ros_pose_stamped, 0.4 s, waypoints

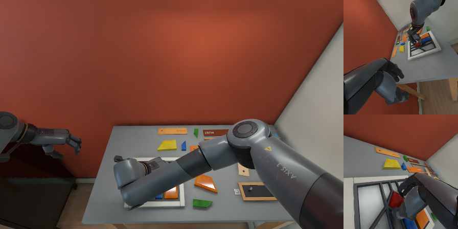R 430 86 34, 1 0 -100, 70 -71 1, 45, tips 17 16 124, 26 77 125, 6 77 125, -13 40 67. L 441 420 152, 0 -1 -100, -51 86 -1, 37, tips 17 -20 124, 26 -74 125, 6 -74 125, -13 -40 67. Base. Camera 132 5 683, 71 4 -70, 5 -100 0
right_pose: {position: {x: 0.4295, y: 0.0859, z: 0.0341}, orientation: {x: 0.925, y: 0.379, z: 0.005, w: 0.005}}
right_gripper: {position: 0.0448}
right_thumb: {thumb_x: 0.0170, thumb_y: 0.0161, thumb_z: 0.1237}
right_index: {index_x: 0.0263, index_y: 0.0774, index_z: 0.1250}
right_middle: {middle_x: 0.0056, middle_y: 0.0773, middle_z: 0.1249}
right_ring: {ring_x: -0.0131, ring_y: 0.0403, ring_z: 0.0668}
left_pose: {position: {x: 0.4408, y: 0.4198, z: 0.1520}, orientation: {x: -0.266, y: 0.964, z: -0.004, w: 0.001}}
left_gripper: {position: 0.0372}
left_thumb: {thumb_x: 0.0170, thumb_y: -0.0200, thumb_z: 0.1236}
left_index: {index_x: 0.0260, index_y: -0.0736, index_z: 0.1245}
left_middle: {middle_x: 0.0056, middle_y: -0.0739, middle_z: 0.1246}
left_ring: {ring_x: -0.0131, ring_y: -0.0403, ring_z: 0.0668}
base: {forward: 0.0000, left: 0.0000, turn_left: 0.000}

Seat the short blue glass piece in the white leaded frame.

right_pose: {position: {x: 0.4514, y: 0.0685, z: 0.0699}, orientation: {x: 0.943, y: 0.334, z: 0.003, w: 0.004}}
right_gripper: {position: 0.0354}
right_thumb: {thumb_x: 0.0160, thumb_y: 0.0196, thumb_z: 0.1237}
right_index: {index_x: 0.0263, index_y: 0.0724, index_z: 0.1250}
right_middle: {middle_x: 0.0056, middle_y: 0.0725, middle_z: 0.1249}
right_ring: {ring_x: -0.0131, ring_y: 0.0393, ring_z: 0.0668}
left_pose: {position: {x: 0.4406, y: 0.4196, z: 0.1520}, orientation: {x: -0.266, y: 0.964, z: -0.004, w: 0.001}}
left_thumb: {thumb_x: 0.0169, thumb_y: -0.0200, thumb_z: 0.1238}
left_index: {index_x: 0.0257, index_y: -0.0742, index_z: 0.1253}
left_middle: {middle_x: 0.0056, middle_y: -0.0734, middle_z: 0.1242}
left_ring: {ring_x: -0.0133, ring_y: -0.0402, ring_z: 0.0666}
